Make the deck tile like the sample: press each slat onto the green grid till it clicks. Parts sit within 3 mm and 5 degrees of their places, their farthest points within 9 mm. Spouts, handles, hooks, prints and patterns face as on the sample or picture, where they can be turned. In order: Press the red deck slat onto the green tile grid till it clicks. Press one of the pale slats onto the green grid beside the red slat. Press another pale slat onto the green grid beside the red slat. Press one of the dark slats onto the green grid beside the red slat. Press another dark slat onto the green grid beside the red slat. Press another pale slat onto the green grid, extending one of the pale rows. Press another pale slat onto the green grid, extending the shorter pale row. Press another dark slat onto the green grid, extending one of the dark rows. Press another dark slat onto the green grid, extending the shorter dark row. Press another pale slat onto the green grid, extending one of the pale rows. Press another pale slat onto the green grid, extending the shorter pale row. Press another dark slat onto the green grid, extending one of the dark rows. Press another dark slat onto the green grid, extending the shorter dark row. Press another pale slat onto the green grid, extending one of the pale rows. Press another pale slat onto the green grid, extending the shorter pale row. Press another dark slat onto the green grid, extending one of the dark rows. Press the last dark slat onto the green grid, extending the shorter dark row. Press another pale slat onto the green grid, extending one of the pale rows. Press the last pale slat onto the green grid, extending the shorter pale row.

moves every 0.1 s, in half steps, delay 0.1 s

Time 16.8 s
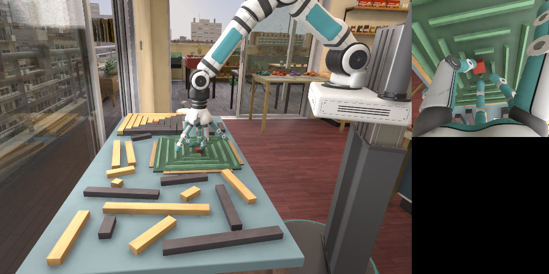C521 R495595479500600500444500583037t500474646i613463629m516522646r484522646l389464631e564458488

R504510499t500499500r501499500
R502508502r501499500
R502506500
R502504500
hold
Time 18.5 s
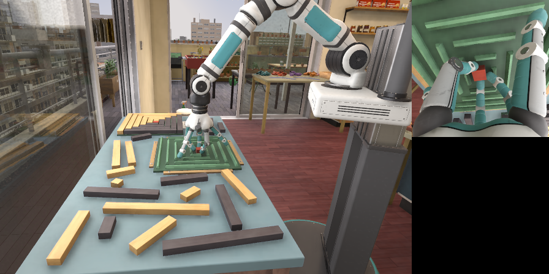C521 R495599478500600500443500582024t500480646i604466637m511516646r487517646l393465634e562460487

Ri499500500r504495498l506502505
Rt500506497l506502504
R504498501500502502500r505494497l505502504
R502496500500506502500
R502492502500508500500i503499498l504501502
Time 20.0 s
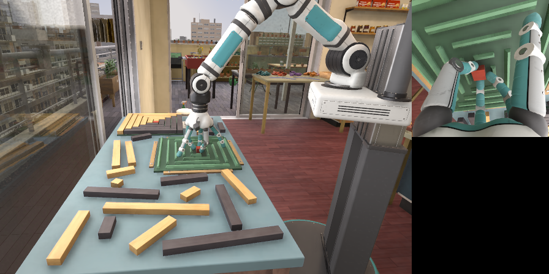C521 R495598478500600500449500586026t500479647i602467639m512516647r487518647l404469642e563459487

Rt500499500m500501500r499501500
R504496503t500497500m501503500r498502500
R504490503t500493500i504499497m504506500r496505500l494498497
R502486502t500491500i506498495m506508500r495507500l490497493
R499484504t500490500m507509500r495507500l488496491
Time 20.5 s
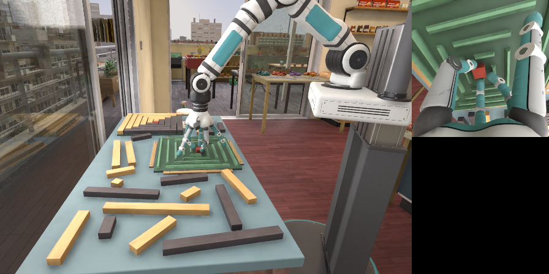C521 R495597478500600500449500586036t500474647i603466637m514520647r484522647l400467639e563458487

R496484509i504499496l491497493
R491488523l493498494
R486494536i504499496m501501500
R487500534500502500500
R491500523
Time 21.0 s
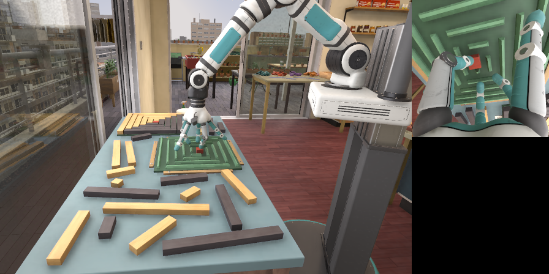C521 R493595484500600500449500586052t500466647i604466637m520528647r480528647l390464632e563458490

R496500511r500500499
R501498504l498499498
hold
hold
R504510501l496499496
R504524503
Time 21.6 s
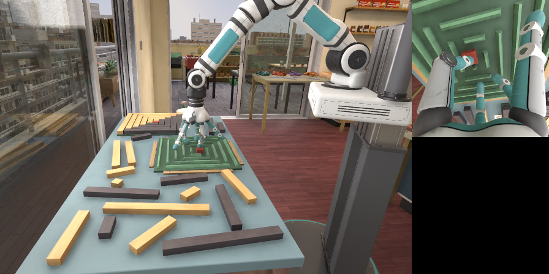C521 R492595486500600500449500586052t500466647i604466637m520528647r480528646l392464633e562459491

R504536503
R504550503
R503550505
R500548508
Rt500494506
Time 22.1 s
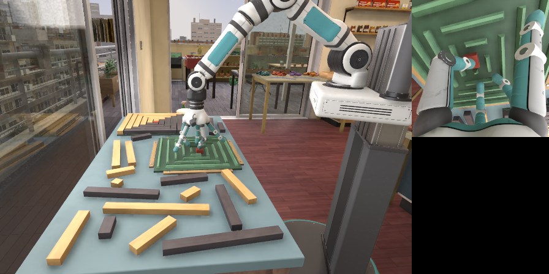C521 R492598484501600497449503586049t500470642i604466637m520527647r480528646l391465633e560462492

Rt500493507
R500542510t500492508
R500526508t500492508
R502508509t500492508
R503490507t500492506
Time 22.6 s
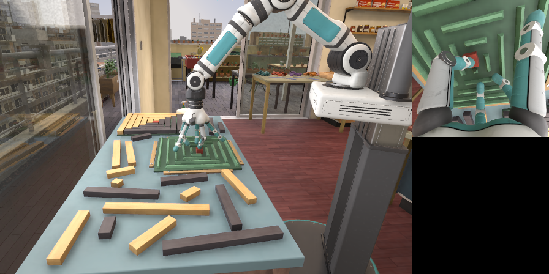C521 R492597485502600496449505586051t500468645i604466637m520528647r480528646l391465633e560461492

R505472503
R506462501
R506462501t500503497
R504478501t500505496
hold
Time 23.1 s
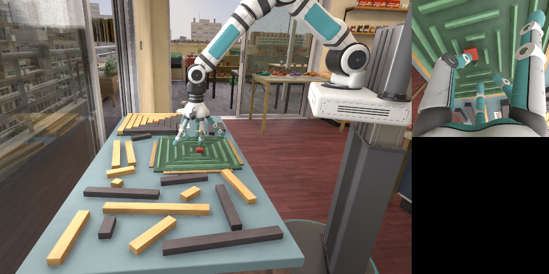C521 R492590486500600500449500586055t500461650i604466637m520527647r480528646l391465633e564456492

Rt500502498
hold
hold
B503507500
B509518500
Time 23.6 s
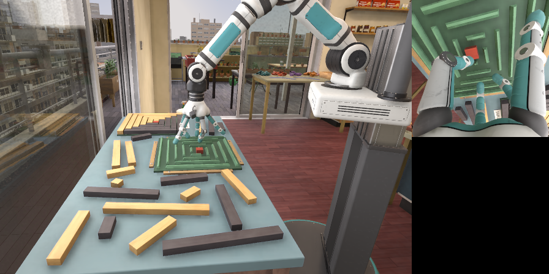C521 R492589486500600500449500586052t500466646i604466637m520528647r480528646l391465633e564455491

B515531500
B520541500
B523549500
B525553500
B526554500
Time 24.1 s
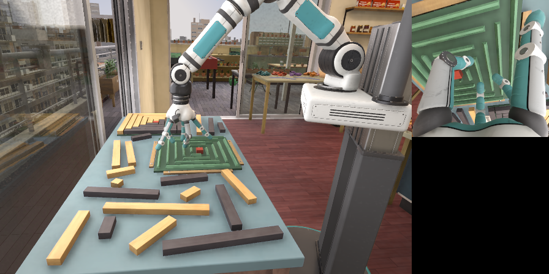C521 R476590469500600500449500586052t500466646i604466637m520527647r480528646l391465633e551456477

B525552500
B522547500
B518539500
B514529500
B508517500
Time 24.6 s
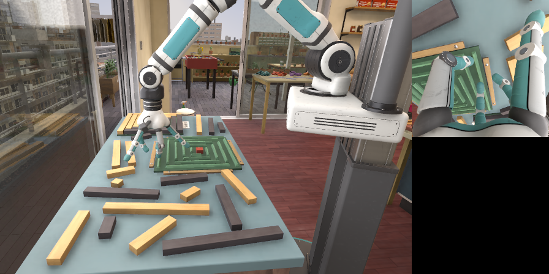C521 R456590448500600501449500586052t500466646i604466637m520527647r480528646l391465633e531455456

hold
hold
hold
hold
hold
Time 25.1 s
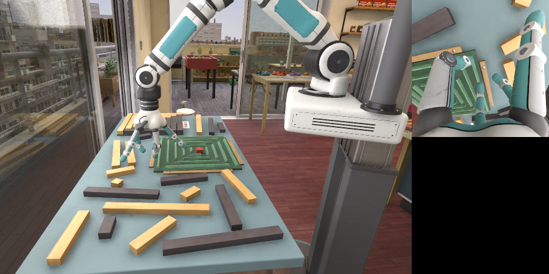C521 R455589447500600500449500586052t500466646i604466637m520527647r480528646l391465633e528455452

hold
hold
hold
R499498496500498500500
R491498486500496500500
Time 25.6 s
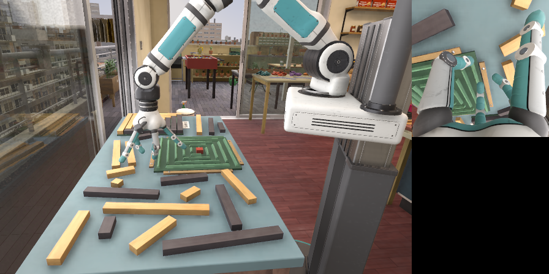C521 R455590446500600500449500586052t500466646i604466637m520527647r480528646l391465633e528455452

R478498467500490500500
R466498448500486500500
R455498433500482500500
R450498428500480500500
R450500426500480502500
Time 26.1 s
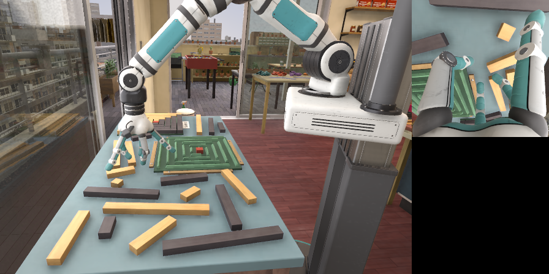C521 R444590431501600501437500578052t500466646i604466637m520527647r480528646l391465633e523464445

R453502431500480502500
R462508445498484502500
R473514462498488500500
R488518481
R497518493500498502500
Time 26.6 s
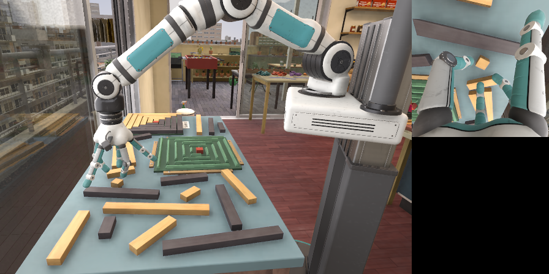C521 R434592418501600500428500569052t500466646i604466637m520527647r480528646l391465633e518474439

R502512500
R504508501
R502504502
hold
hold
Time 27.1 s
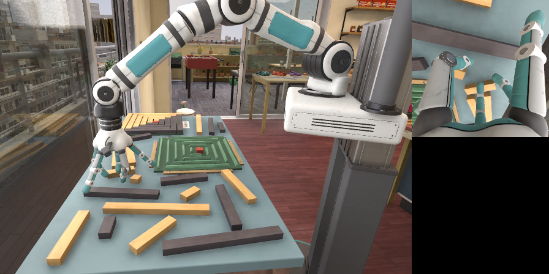C521 R434596418500600500428500569052t500466646i604466637m520527647r480528646l391465633e517476438

hold
hold
R509496504
R516494510500498500500
R533492519500492500500
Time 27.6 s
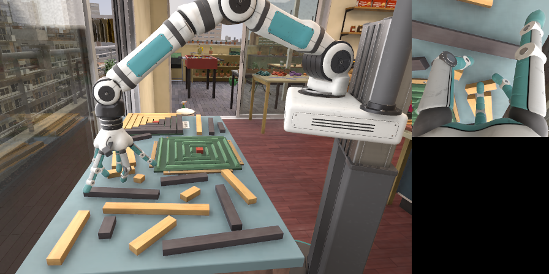C521 R435596418500600500427500569052t500466646i604466637m520527647r480528646l391465633e517476438

R547492528500488500500
R549494529500490500500
R540496523500492500500
R522500513
R509502504
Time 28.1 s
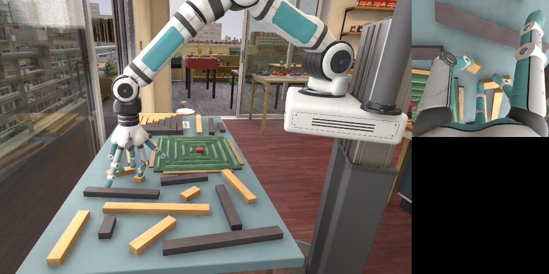C521 R445595424500600500422500562052t500466646i604466637m520527647r480528646l391465633e522466441

R504504501
R502502500
R502500500
hold
hold
R505500503500502500500
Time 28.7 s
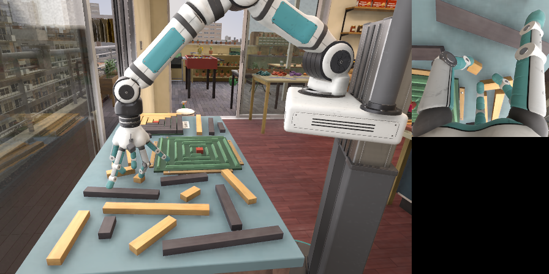C521 R446596424500600500422500562052t500466646i604466637m520527647r480528646l391465633e522466441

R509500504500504500500
R513500507500508500500
R515500507500508500500
R511500504500506500500
R505498503
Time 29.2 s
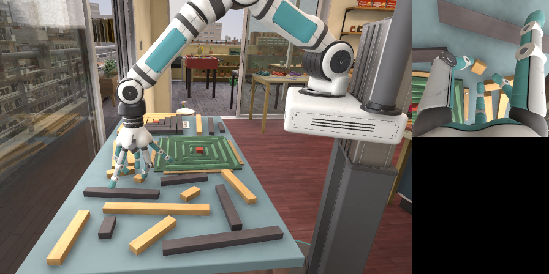C521 R448596425500600500425500567052t500466646i604466637m520527647r480528646l391465633e522465441

hold
hold
R506512501500502500500t500501500i508497493m499499500r501499500
R509526504500504500500t500505500m497496500r503496500
R507528504t500508500m495493500r505494500
R504520503t500510500m494491500r506492500
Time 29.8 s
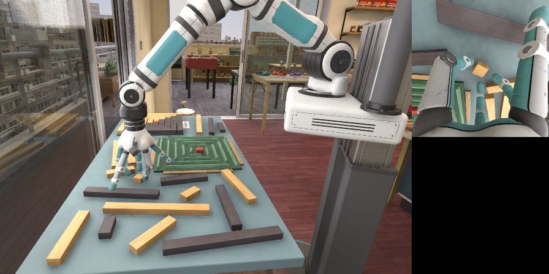C521 R449599426500600501427500568049t500468646i609464633m519526647r481526646l391465633e521467441

R502508500t500511500m493491500r506491500
Rt500502499m498498499r501499499
Rt500506497i499501501m496495497r503495498l498499498
Rt500510495i496502504m494492495r506493496l501500501
Rt500507498i493502506m496494498r504495498l504501503
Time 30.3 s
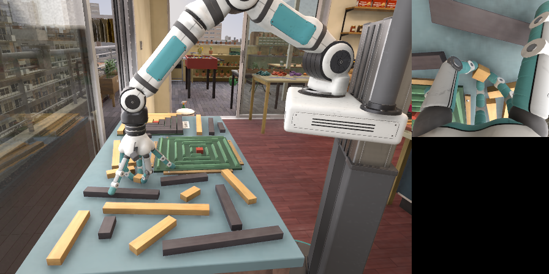C521 R449602426500600501427500568028t500478646i612464630m513518646r486519646l391465633e520468441

Rt500506498m496494497r504495498l505502504
R502496500t500506497i494502505m494493496l505502504
R502490502t500507497i494502505m494491495r503498499l506502504
R504478503i494502505r502500500l506502504
R504464503
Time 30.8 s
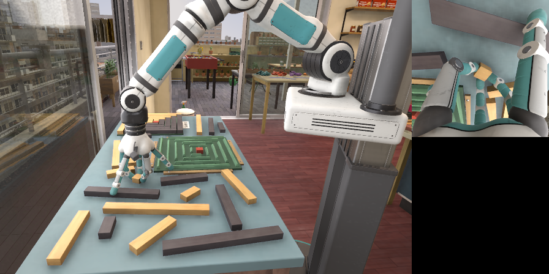C521 R449602426500600501427500568022t500481645i604466637m512518646r489514644l398467638e521468441

R507452506l505502503
R513450515500498500500m496490495
R528454534500492500500
R540464553500488500500l503501502
R552478566500488500500
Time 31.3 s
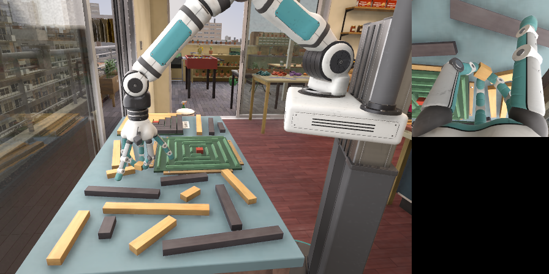C521 R452591430500600501425500566023t500481646i599468641m512517646r490515645l405469643e526459444

R558490573500486500500
R558496575500484500500
R558498575500486500500t500507496m495489495
R560500574500486500500t500508495m495488494r502499498l500500499
R560498574500484498500t501510495m494487493r503498498
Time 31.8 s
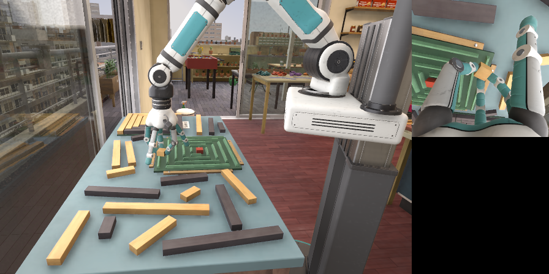C521 R468588451500600500416500555022t500481645i598468641m512517646r490514645l407470644e535447455

R560498576500484498500l501500500
R558498575500486500500t501510495m493486493l503501501
R558498575502486500500t501510495r501500500
R558498575502484500500
R558502573500486500500t501508495m494486492r499501501
